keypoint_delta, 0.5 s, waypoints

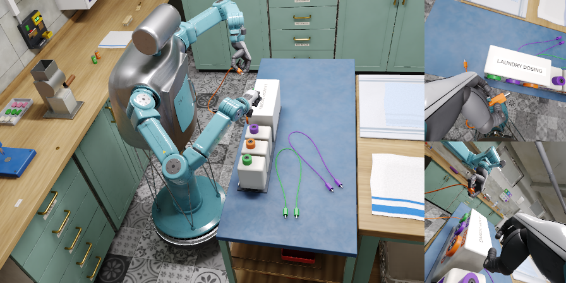R 14 1061 1251, 23 91 34, 51 -41 76, 13, tips 17 27 106, 17 67 108, 6 43 74. L -46 1045 1481, -47 57 -67, -61 -76 -22, 4, tips 19 -34 106, 18 -59 107, 6 -46 62. Base. Camera 2158, -10 69 71, 99 15 0

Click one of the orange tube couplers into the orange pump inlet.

R500500500498502497502498504t500500500i500500500m500500500 L441597449565487459552482463t502480487i505520486m500500500 B500500500
